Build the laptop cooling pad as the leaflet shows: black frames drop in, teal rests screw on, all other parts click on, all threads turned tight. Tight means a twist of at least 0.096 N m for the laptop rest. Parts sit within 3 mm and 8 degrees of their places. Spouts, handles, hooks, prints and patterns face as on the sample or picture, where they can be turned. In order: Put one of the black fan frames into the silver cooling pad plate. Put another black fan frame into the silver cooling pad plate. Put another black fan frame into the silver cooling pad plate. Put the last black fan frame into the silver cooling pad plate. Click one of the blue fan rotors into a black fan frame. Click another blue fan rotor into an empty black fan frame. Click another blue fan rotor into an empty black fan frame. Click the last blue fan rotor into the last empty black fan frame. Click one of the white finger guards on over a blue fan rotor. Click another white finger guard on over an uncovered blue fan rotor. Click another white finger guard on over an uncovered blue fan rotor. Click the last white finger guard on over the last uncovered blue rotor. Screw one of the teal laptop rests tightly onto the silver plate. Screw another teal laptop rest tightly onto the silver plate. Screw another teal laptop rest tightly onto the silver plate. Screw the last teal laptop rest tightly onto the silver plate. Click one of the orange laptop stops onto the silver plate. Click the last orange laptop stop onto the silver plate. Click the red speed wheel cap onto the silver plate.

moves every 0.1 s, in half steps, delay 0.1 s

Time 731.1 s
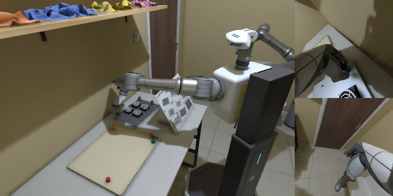C529 R697614623500600500455500589104t509490633i525612635m507613635r489613631e762615551 L435695543500600500559500581027t515471634i526429635m506428635r489456571e474607489

L500498498500502500500i499505500m501505500
L500498498500508500500t500499500i499500500
L500498498500518500500t500495499i500502499m500502499
L500498498500538500500t501488497i499505498m499504498r500500497
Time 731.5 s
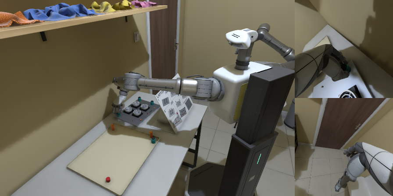C529 R697614623500600500455500589104t509490633i525612635m507613635r489613631e762615551 L435695542500600500561500579022t515469634i526431636m507432636r489456571e474607489

L500498498500556500500t501483495i499509498m499506497
L500498498502574500500t501484495i499508498r500500497
L500498498502586500500t501484495i499509497m500508497r500500497
L500498498502590500500t501484495r500500497e494468432
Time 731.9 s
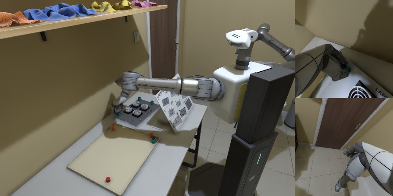C529 R697614623500600500455500589104t509490633i525612635m507613635r489613631e762615551 L435695543500600500587500549019t516468634i525432635m506432635r489456568e472602480

L500498498500590500500t501484495r500500497
L500498498500590500500t501483495i499508498r500499497
L500498498502592500500t501484495r500499497
L500498498502588498500t501484495r500499497
